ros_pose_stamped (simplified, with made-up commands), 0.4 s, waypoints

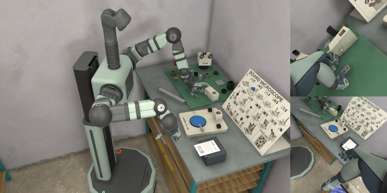R 378 -307 254, -48 5 -88, 71 60 -35, 81, tips 13 -10 103, 18 89 104, 3 90 105, -11 90 102. L 493 313 29, 0 2 -100, -72 -70 -1, 15, tips 14 -20 90, 14 -59 91, 5 -37 63, -9 -34 55. Base. Camera 499 -1150 1209, -19 75 -64, 98 21 -4
right_pose: {position: {x: 0.3781, y: -0.3068, z: 0.2536}, orientation: {x: -0.437, y: -0.865, z: 0.087, w: 0.232}}
right_gripper: {position: 0.0806}
right_thumb: {thumb_x: 0.0125, thumb_y: -0.0103, thumb_z: 0.1033}
right_index: {index_x: 0.0177, index_y: 0.0890, index_z: 0.1043}
right_middle: {middle_x: 0.0033, middle_y: 0.0895, middle_z: 0.1053}
right_ring: {ring_x: -0.0105, ring_y: 0.0899, ring_z: 0.1022}
left_pose: {position: {x: 0.4929, y: 0.3129, z: 0.0295}, orientation: {x: -0.921, y: 0.389, z: 0.004, w: 0.007}}
left_gripper: {position: 0.0149}
left_thumb: {thumb_x: 0.0137, thumb_y: -0.0202, thumb_z: 0.0904}
left_index: {index_x: 0.0140, index_y: -0.0590, index_z: 0.0912}
left_middle: {middle_x: 0.0052, middle_y: -0.0365, middle_z: 0.0629}
left_ring: {ring_x: -0.0086, ring_y: -0.0340, ring_z: 0.0550}
base: {forward: 0.0000, left: 0.0000, turn_left: 0.000}

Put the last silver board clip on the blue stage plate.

right_thumb: {thumb_x: 0.0125, thumb_y: -0.0102, thumb_z: 0.1033}
right_index: {index_x: 0.0178, index_y: 0.0890, index_z: 0.1043}
right_ring: {ring_x: -0.0106, ring_y: 0.0899, ring_z: 0.1022}
left_pose: {position: {x: 0.4924, y: 0.3127, z: 0.0042}, orientation: {x: -0.921, y: 0.389, z: -0.002, w: 0.009}}
left_gripper: {position: 0.0150}
left_thumb: {thumb_x: 0.0138, thumb_y: -0.0202, thumb_z: 0.0904}
left_index: {index_x: 0.0134, index_y: -0.0590, index_z: 0.0912}
left_middle: {middle_x: 0.0052, middle_y: -0.0366, middle_z: 0.0630}
left_ring: {ring_x: -0.0087, ring_y: -0.0340, ring_z: 0.0549}
base: {forward: -0.0001, left: -0.0001, turn_left: 0.000}
